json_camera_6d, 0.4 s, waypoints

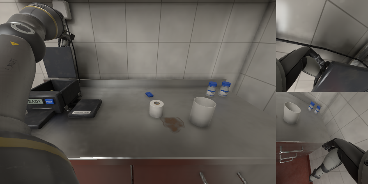R 328 115 165, -5 91 40, 70 -26 66, 81, tips 13 -10 103, 18 89 104, 3 90 105, -11 90 102, -24 88 86. L -430 -241 673, -44 75 50, 1 56 -83, 11, tips 13 -20 106, 17 -40 104, 3 -47 103, -10 -48 101, -23 -44 92. Camera 342, 0 -89 -45
{"right": {"position": [0.328, 0.115, 0.165], "rotation": [-0.710, -0.317, 0.630, 0.703, -0.256, 0.664], "gripper": 0.081, "thumb": [0.013, -0.010, 0.103], "index": [0.018, 0.089, 0.104], "middle": [0.003, 0.090, 0.105], "ring": [-0.011, 0.090, 0.102], "little": [-0.024, 0.088, 0.086]}, "left": {"position": [-0.430, -0.241, 0.673], "rotation": [0.900, 0.355, 0.253, 0.010, 0.563, -0.826], "gripper": 0.011, "thumb": [0.013, -0.020, 0.106], "index": [0.017, -0.040, 0.104], "middle": [0.003, -0.047, 0.103], "ring": [-0.010, -0.048, 0.101], "little": [-0.023, -0.044, 0.092]}}

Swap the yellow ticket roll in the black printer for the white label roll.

{"right": {"position": [0.329, 0.115, 0.165], "rotation": [-0.709, -0.317, 0.629, 0.703, -0.255, 0.664], "gripper": 0.081, "thumb": [0.013, -0.010, 0.103], "index": [0.018, 0.089, 0.104], "middle": [0.003, 0.090, 0.105], "ring": [-0.011, 0.090, 0.102], "little": [-0.024, 0.088, 0.086]}, "left": {"position": [-0.430, -0.283, 0.648], "rotation": [0.903, 0.305, 0.303, 0.004, 0.700, -0.714], "gripper": 0.021, "thumb": [0.013, -0.022, 0.104], "index": [0.017, -0.055, 0.105], "middle": [0.003, -0.057, 0.105], "ring": [-0.010, -0.055, 0.102], "little": [-0.023, -0.056, 0.092]}}
